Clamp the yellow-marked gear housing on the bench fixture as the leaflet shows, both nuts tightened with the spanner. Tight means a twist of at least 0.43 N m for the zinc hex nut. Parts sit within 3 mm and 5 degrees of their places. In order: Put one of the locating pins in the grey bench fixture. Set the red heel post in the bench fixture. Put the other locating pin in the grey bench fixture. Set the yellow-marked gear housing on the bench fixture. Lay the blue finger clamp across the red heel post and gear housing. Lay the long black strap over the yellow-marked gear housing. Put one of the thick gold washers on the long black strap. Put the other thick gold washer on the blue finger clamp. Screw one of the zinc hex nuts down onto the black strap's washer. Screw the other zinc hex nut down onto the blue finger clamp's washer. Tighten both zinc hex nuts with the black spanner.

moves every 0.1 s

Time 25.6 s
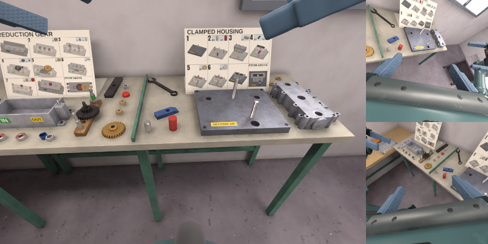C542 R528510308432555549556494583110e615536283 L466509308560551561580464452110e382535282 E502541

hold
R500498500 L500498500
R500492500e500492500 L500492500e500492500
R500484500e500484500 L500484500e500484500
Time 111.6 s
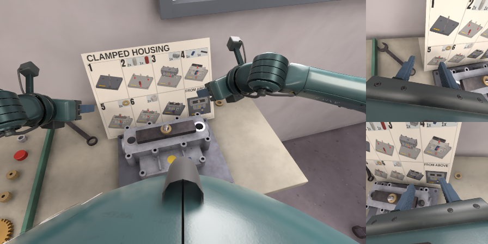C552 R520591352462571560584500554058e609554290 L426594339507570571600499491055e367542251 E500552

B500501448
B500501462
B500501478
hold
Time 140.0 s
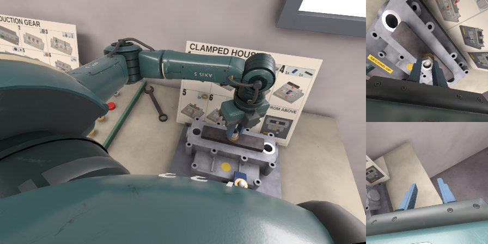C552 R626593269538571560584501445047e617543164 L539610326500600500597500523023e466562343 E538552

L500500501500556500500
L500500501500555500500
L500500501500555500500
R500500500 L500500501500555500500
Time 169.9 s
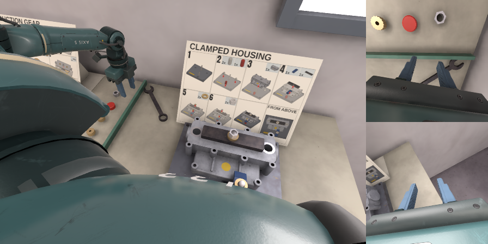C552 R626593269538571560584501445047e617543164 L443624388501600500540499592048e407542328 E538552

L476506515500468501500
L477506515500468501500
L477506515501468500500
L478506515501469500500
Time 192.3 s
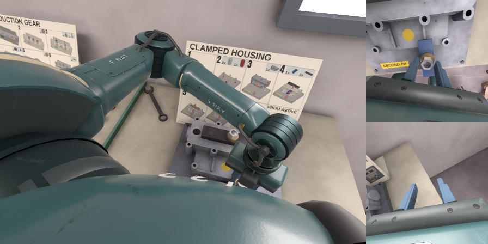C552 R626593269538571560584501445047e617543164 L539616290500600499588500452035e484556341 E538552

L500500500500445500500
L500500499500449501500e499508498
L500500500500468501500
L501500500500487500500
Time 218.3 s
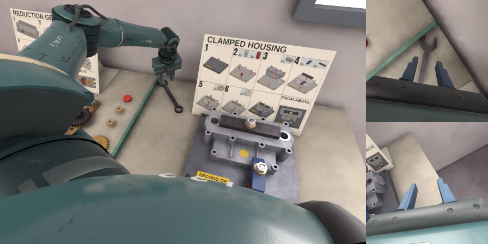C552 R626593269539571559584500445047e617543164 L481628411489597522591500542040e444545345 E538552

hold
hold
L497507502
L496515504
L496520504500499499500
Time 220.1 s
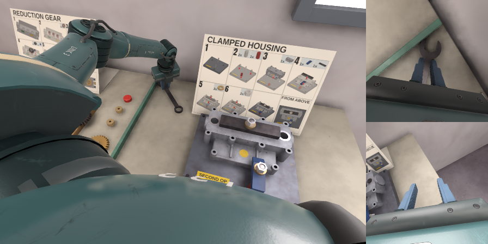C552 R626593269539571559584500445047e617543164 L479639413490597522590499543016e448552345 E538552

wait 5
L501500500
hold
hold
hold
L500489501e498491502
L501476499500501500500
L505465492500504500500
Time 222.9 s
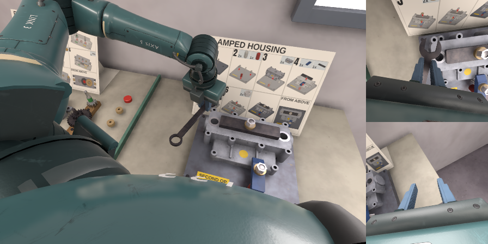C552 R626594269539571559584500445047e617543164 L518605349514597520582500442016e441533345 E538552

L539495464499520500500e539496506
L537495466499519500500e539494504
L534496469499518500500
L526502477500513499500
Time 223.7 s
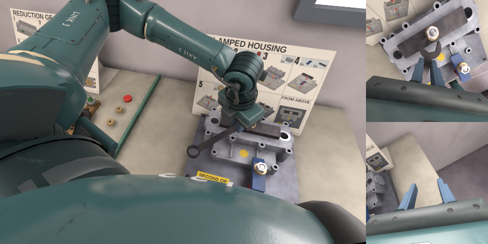C552 R626593269539571559584500445047e617543164 L541605329521597513553500415016e462532347 E538552

L499499500499500500500
hold
hold
L501507501
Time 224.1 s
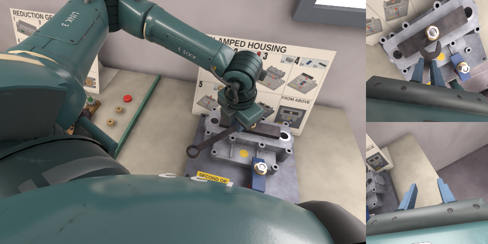C552 R626593269539571559584500445047e617543164 L541605329521597512553499415016e462532347 E538552

L502514502
L504514503
L506509503
L508504504
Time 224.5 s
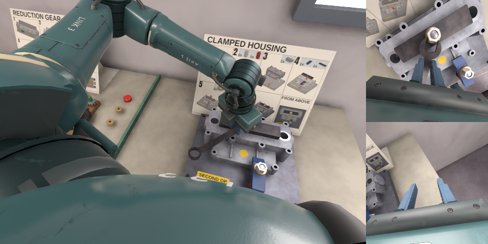C552 R626593269539571559584500445047e617543164 L542610330521597512553499415016e464535347 E538552

L508501505501500499500
L509499505501500498500
L512498507502500497500
L515498509502500496500
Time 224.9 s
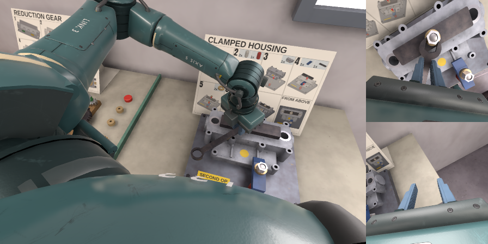C552 R626593269539570559584500445047e618543164 L544611331520597513554500416016e466536347 E538552

L517497511503501495500
L517497512503503494500
L517497513503505494500
L517497513503507494500
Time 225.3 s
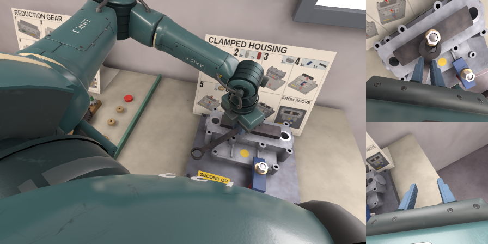C552 R626592269539570560584500445047e619543164 L545611332521597512551499414016e466536348 E538552

L517496513503508494500
L517496512503508494500e498496500
L518496512502508494500
L518496511502507494500
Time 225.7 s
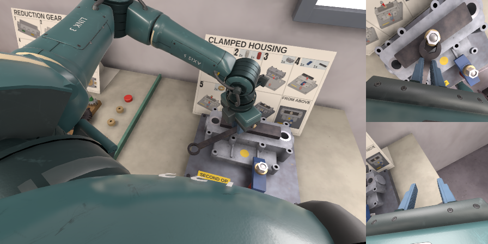C552 R626592269539570559584500445047e619543164 L544611332522597510544499410016e465535348 E538552

L518497511503506494500
L519497510503506494500
L519496510503506494500
L519496510502506494500
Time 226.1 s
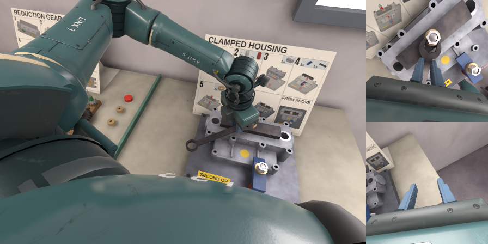C552 R626592269539570559584500445047e619543164 L544611333522597509538499408016e464535348 E538552

L519496509502506494500
L520496509502506494500
L520497509502506493500
L520497509502506493500
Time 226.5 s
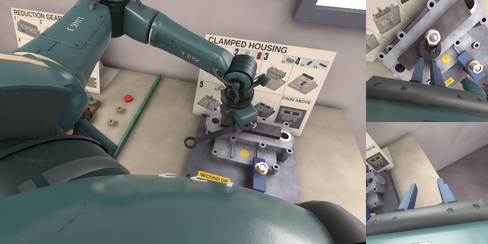C552 R626592269539570559584500445047e619543164 L543611334522597507533499406016e463535348 E538552

L520496508502506493500
L520496508502506494500
L520496508502506494500
L520496508502507494500
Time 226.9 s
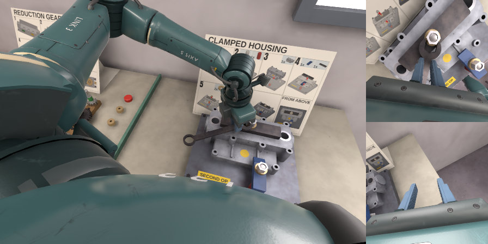C552 R626592269539570559584500445047e619543164 L543611334523597506529499404016e463535348 E538552

L519496507502507494500
hold
L520497506
hold
hold
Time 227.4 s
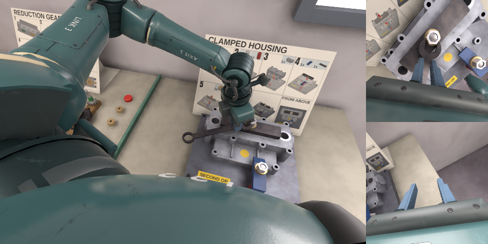C552 R626592269539570559584500445047e619543164 L543611335523597505525499403016e462535348 E538552

L514497504501503495500
L508497503501503496500
L501497501501502498500
L495495499500502499500
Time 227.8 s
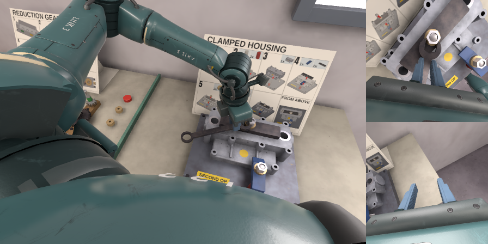C552 R626593269539571559584500445047e618543164 L541611334523597505524499403016e459535347 E538552

L491485496500501500500
L489479491
L494484477500502500500e501489499
L498495460500504500500
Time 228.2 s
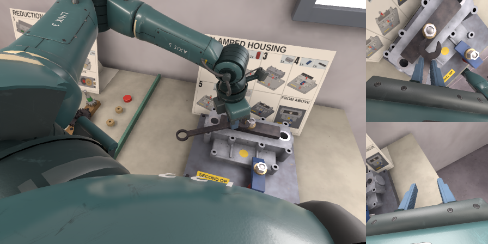C552 R626593269539571559584500445047e618543164 L538605330524597505522499402016e456532347 E538552

L500502450500504501500
L501504449500504501500
L501504451499505500500
L500505455499504500500
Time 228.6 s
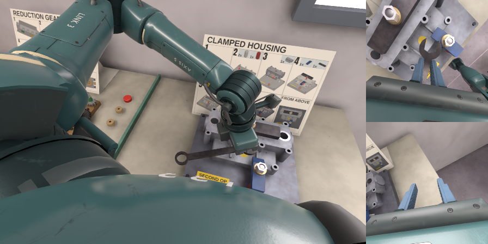C552 R626593269539571559584500445047e617543164 L539607309524597503516499401016e466533347 E538552

L500508468500503500500e523506497
L500511482e515507498
L500508493499501501500e508504498
Le503501499
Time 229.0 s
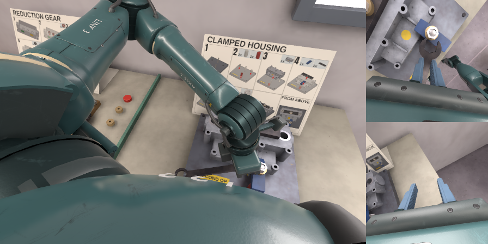C552 R626593269539571559584500445047e617543164 L539611299524597502513499401016e472535346 E538552

hold
hold
L500507501
L502514501
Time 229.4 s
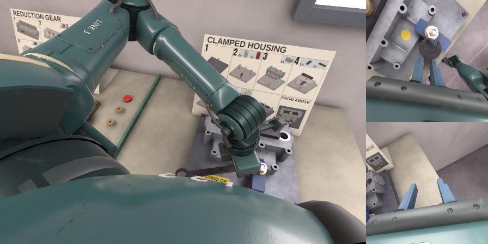C552 R626593269539571559584500445047e617543164 L539612300524597502513499401016e473536346 E538552

L505514501
L507510501501501500500
L509505501
L510501501500500499500
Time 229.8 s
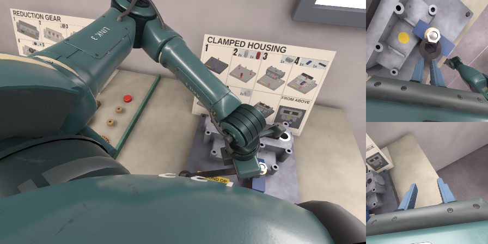C552 R626593269539571559584500445047e617543164 L542617300524597503512500401016e475540345 E538552

L510499501500500498500
L513498501500500496500
L517498502
L520498503500501495500
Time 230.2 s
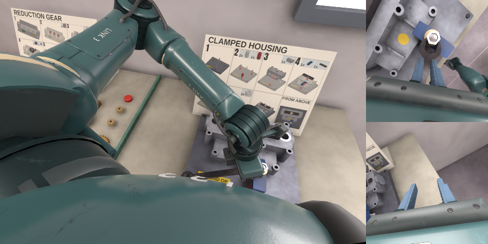C552 R626593269539570559584500445047e618543164 L543617300524597503513500401016e477540345 E538552

L521498503500503494500
L520497504500506494500e501496500
L520497505501508494500
L521497504501508494500
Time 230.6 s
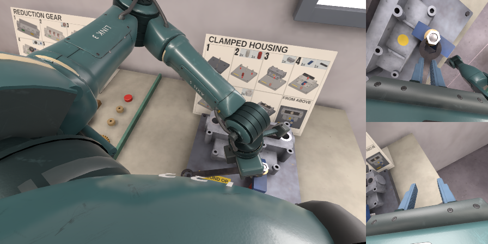C552 R626592269539570559584500445047e619543164 L543617301524597501508499400016e477538345 E538552

L521497504500508494500
L521497504500508494500
L521497503500508493500
L521497502500507493500
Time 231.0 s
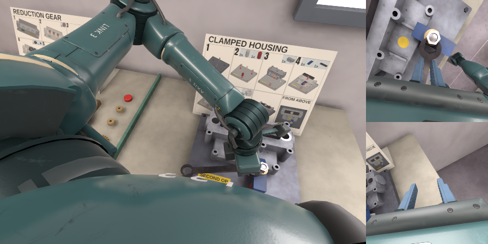C552 R626592269539570559584500445047e619543164 L543617302524597499500499400016e476538346 E538552

L521496502500506494500
L521496501500506494500
L521496501500506493500
L521496501500507493500
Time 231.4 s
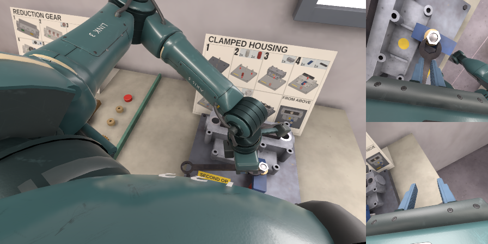C552 R626592269539570559584500445047e619543164 L543617303524597498495499400016e476537346 E538552

L522496500500507494500
L522496500499506494500
L521496500499506493500
L521495500499507493500
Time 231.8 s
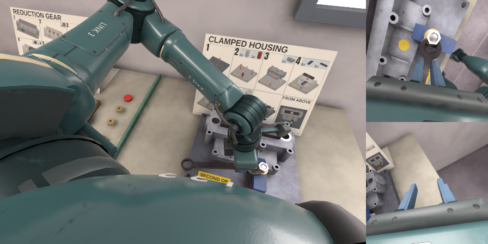C552 R626592269539570559584500445047e619543164 L543617303523597496489499401016e475537346 E538552

L521495499500507493500
L521495499500507493500
L521495499500507493500
L521495499499507493500
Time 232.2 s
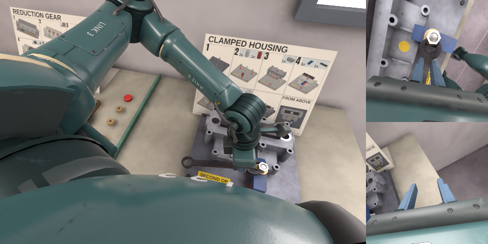C552 R626592269539570559584500445047e619543163 L543617304523597495484499401016e475537346 E538552

L521494498499506493500
hold
L521494497
hold
L520494497
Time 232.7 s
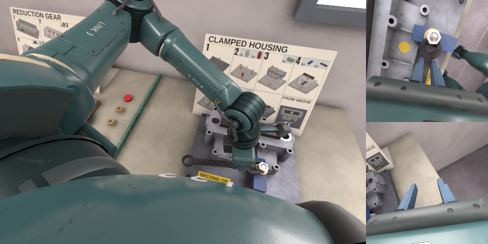C552 R626592269539570559584500445047e619543163 L543618304522597494482498402016e474537346 E538552

L514494498500503495500
L507494500500503496500
L499494501501503497500
L492492503501502498500e487493502
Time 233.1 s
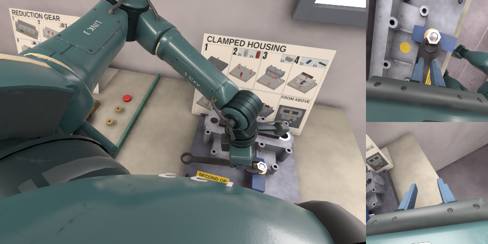C552 R626593269539571559584500445047e617543164 L541616305524597495480500402016e471536346 E538552

L486483507500498500500e482486502
L482477514500493501500e475484502
L476482527500483501500e464489501
L469492539500475501500e452494500
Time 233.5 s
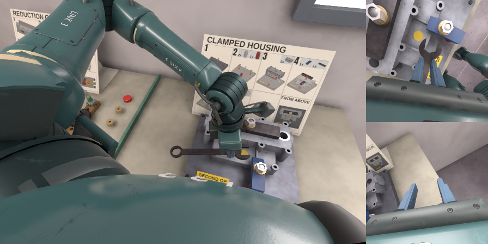C552 R626593269539571559584500445047e617543164 L532610313524597498497499400016e460531347 E538552

L466498544500471500500e450500496
L465499545501470500500e452502493
L465499546501470501500e453501491
L465499545501471501500e459500489
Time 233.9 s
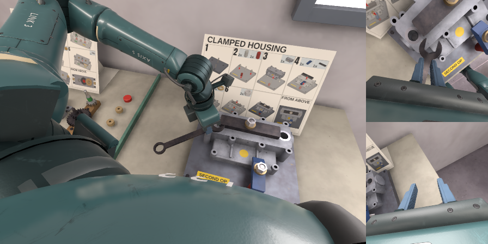C552 R626593269539571559584500445047e617543164 L518610332523597509539499408016e439531345 E538552

L465499546501470501500
L465499547500470501500
L469504548500470501500
L473509549500470501500
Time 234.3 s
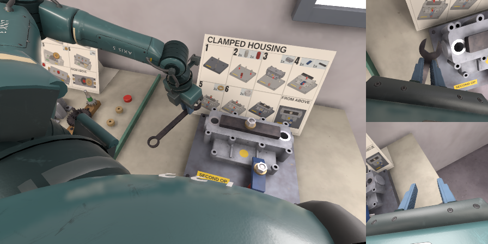C552 R626593269539571559584500445047e618543164 L504611353516597518575499434016e425533339 E538552

L478513550501471501500
L481516550501471501500e504502502
L483518550500472500500e510502505
L483517551500472500500e512502506
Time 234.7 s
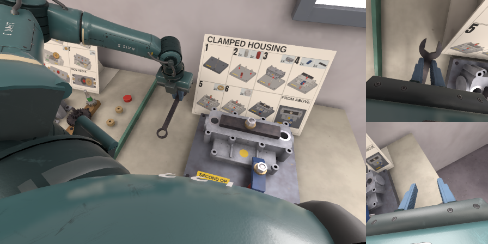C552 R626593269539571559584500445047e617543164 L495618374508597523596499471016e425535340 E538552

L482517550500472501500
L482518550501471501500
L483517549501472500500
L483517549501472500500
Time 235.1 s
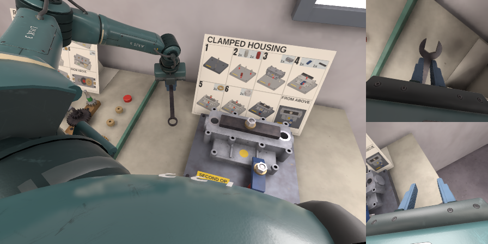C552 R626593269539571559584500445047e617543164 L487626396497597524599499514016e433538343 E538552

L484517548500472500500
L486519542500476500500
L490522528500484500500
L495524514500493501500
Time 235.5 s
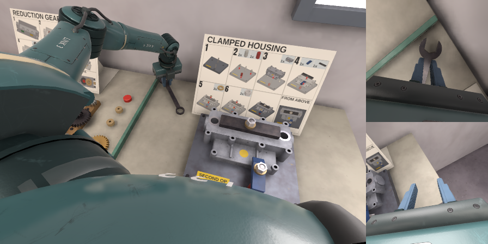C552 R626593269539571559584500445047e617543164 L481634411490597521590500543016e446546346 E538552

L499520504
L500515501
L500508500501500500500
L500503500
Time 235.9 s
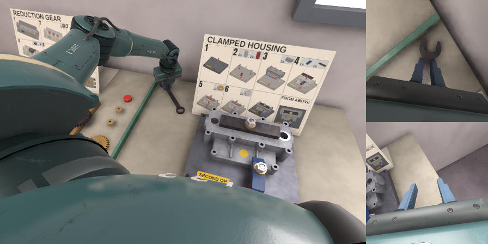C552 R626593269539571559584500445047e617543164 L481639412490597522590500543016e450550346 E538552

hold
hold
L500503500500500500540
L500503500500500500540
L500503500500500500540
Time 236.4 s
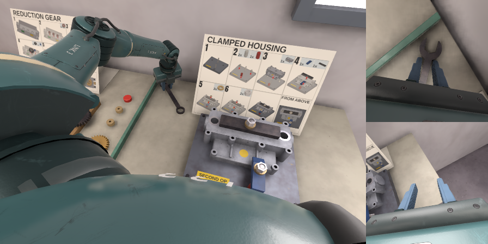C552 R626593269539571559584500445047e617543164 L481640412490597522590500543029e450551346 E538552

L501501500500500500536
hold
L501501500
hold
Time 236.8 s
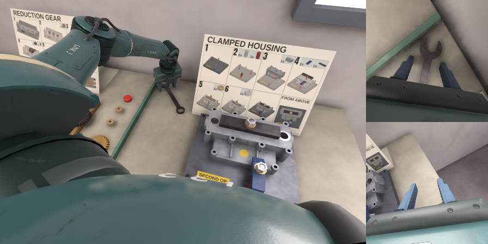C552 R626593269539571559584500445047e617543164 L481640412490597522590500543060e450551346 E538552

hold
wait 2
L501495500
L501486499
L499474498
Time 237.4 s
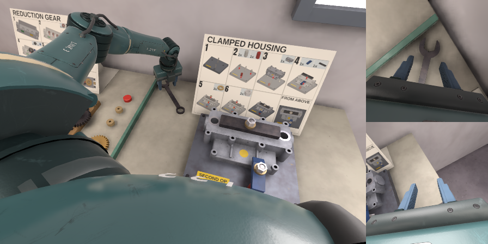C552 R626593269539571559584500445047e617543164 L482636411490597522590500543060e449549346 E538552

L496465494e481475500
L491461489
L485460482500500500500
L481462479
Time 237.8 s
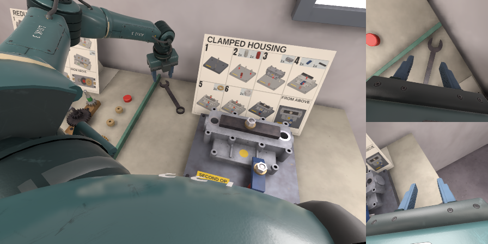C552 R626593269539571559584500445047e617543164 L477619406490597522590499543060e437538344 E538552

L481464479500500500500
L484470482
L488477486
L493487491
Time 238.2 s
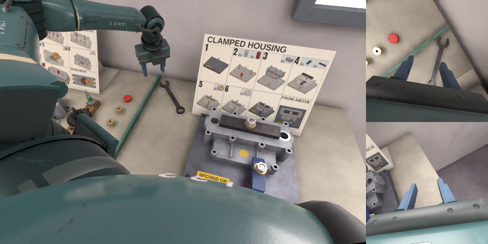C552 R626593269539571559584500445047e617543164 L471608399490597522590499543060e423533339 E538552

L497495497
hold
hold
hold
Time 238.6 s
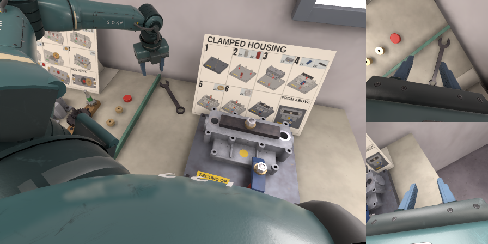C552 R626593269539571559584500445047e617543164 L471607398490597522590499543060e422533338 E538552

hold
hold
hold
hold
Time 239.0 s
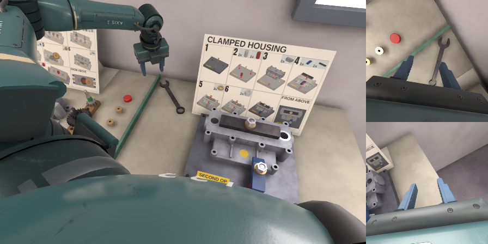C552 R626593269539571559584500445047e617543164 L471607398490597522590499543060e422533338 E538552

hold
hold
hold
hold
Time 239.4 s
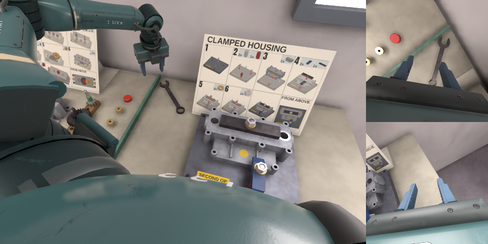C552 R626593269539571559584500445047e617543164 L471607398490597522590499543060e422533338 E538552

done
